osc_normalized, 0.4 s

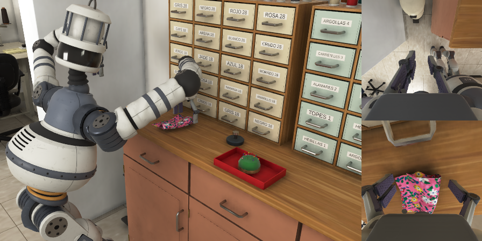R 483 -109 884, 0 0 -100, -16 -99 0, 118. L 319 300 1030, 0 0 -100, 0 -100 0, 30. Camera -454 -1087 1462, 62 67 -40, 73 -68 0

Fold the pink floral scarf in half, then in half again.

[-0.093, 0.062, 0.201, -0.007, 0.005, 0.365, -0.78, 0.000, 0.000, 0.000, 0.000, 0.000, 0.000, 0.50]
